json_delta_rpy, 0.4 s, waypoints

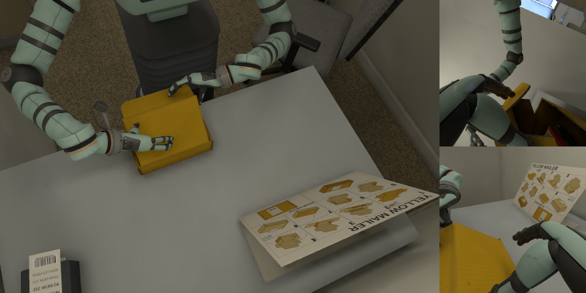R 471 -179 984, -50 47 -73, 70 71 -3, 81, tips 12 -11 103, 17 89 104, 4 90 106. L 378 -59 955, 15 -63 -76, 29 77 -57, 81, tips 12 11 103, 17 -80 107, 3 -89 105. Base. Camera 844 -183 1760, -33 19 -93, 36 93 6

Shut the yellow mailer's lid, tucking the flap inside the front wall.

{"right": {"position": {"x": 13.1, "y": 14.5, "z": -7.7}, "rotation": {"roll": -5.2, "pitch": 14.0, "yaw": -7.7}, "grip": 0.99, "thumb": {"thumb_x": 0.8, "thumb_y": 0.3, "thumb_z": -0.3}, "index": {"index_x": -0.1, "index_y": -0.9, "index_z": -0.5}, "middle": {"middle_x": 0.0, "middle_y": 0.2, "middle_z": 0.0}}, "left": {"position": {"x": 0.5, "y": 0.2, "z": -0.6}, "rotation": {"roll": 0.1, "pitch": 0.0, "yaw": 0.0}, "thumb": {"thumb_x": 0.1, "thumb_y": 0.1, "thumb_z": 0.3}, "index": {"index_x": 0.0, "index_y": 4.0, "index_z": 0.0}, "middle": {"middle_x": 0.2, "middle_y": 0.2, "middle_z": 0.0}}, "base": {"forward": 0.0, "left": 0.1, "turn_left": 0.0}}
